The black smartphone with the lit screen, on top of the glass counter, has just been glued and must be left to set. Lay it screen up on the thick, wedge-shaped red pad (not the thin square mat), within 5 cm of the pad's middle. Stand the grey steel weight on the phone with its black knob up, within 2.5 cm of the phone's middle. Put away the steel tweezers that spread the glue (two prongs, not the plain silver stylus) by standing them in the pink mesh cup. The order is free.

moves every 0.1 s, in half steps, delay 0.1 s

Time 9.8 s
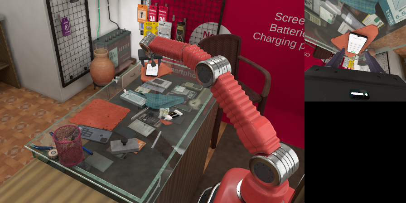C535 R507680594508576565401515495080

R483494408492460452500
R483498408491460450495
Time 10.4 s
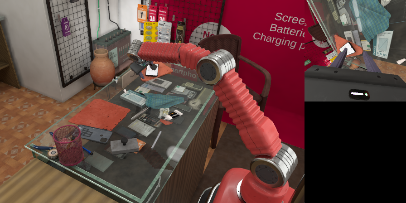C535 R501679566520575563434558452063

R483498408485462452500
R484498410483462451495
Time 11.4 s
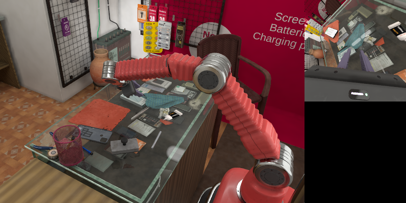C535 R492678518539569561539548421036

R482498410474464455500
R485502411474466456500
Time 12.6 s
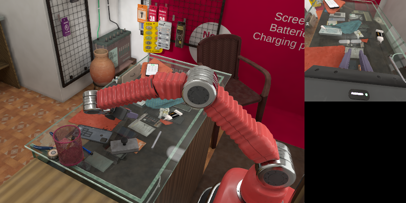C535 R486690489550564558576500435031

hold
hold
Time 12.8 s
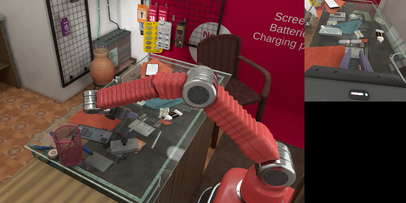C535 R486690489550564558576500435031

hold
R502492484497498503500
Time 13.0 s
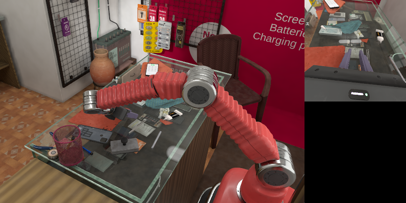C535 R486690489550564558576500435031

R501486465493498505500
R502484445490500508500
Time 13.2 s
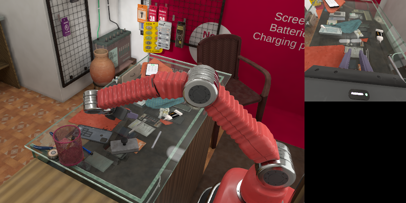C535 R486690487548566558577500436031

R501490437487502511500
R502498435485500512500
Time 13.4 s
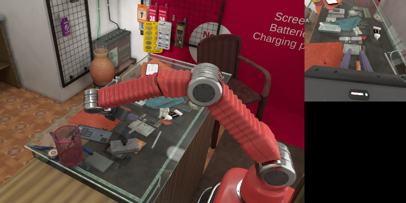C535 R486689481546569555576500435031

R502506444487500510500
R503510458491500506500
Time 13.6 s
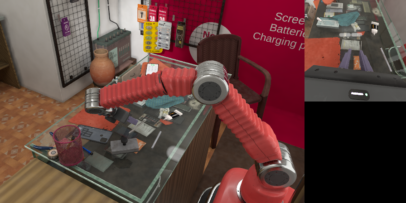C535 R486689474543574552577500436031

R502510471495500504500
R500504485
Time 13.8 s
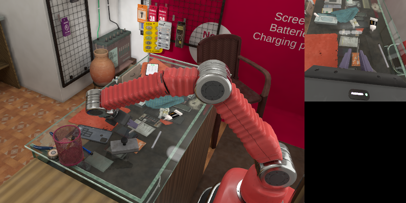C535 R486690470542576550577500436031

R500500496498502501500
hold
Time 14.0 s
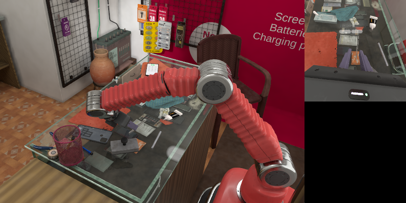C535 R486691469541576550577500436031

hold
R501498497500500500495
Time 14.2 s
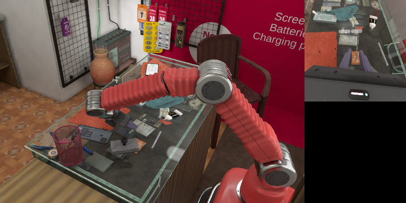C535 R486691469542577549576500435031

R500500496500498500500
R501502491500496500500
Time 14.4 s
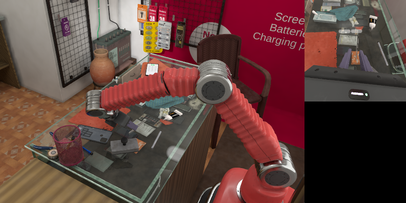C535 R486691469542577549576500435031

R501504491
R501504491500496500500
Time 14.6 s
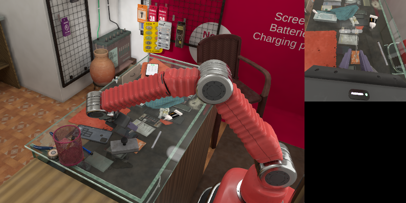C535 R486691468541576550577500437028

R501504491500496500495
R500504489
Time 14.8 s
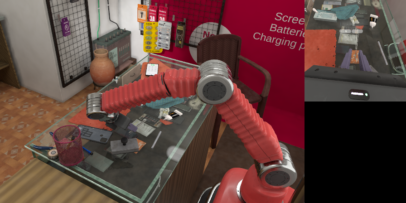C535 R486692467540576550578500438022

R501506491500498500495
R500508494
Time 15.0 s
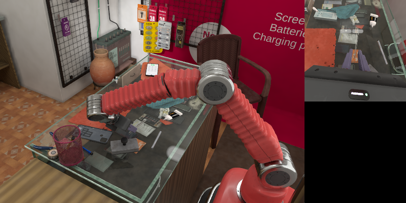C535 R486693466540576551579500438017

R501508497
R500508500
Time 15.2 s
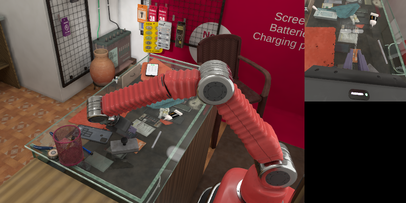C535 R486694465540576551579500439017

R500498500
hold
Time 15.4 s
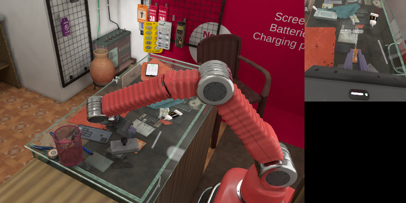C535 R486694465540576551579500439017

hold
hold
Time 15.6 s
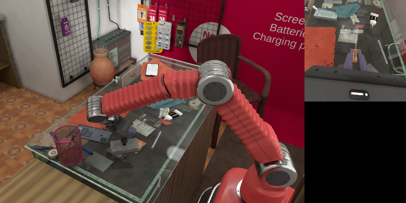C535 R486694465540576551579500439016

hold
hold
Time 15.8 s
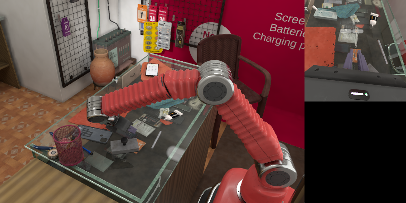C535 R486694465540576551579500439016

R502498499500498500483
hold
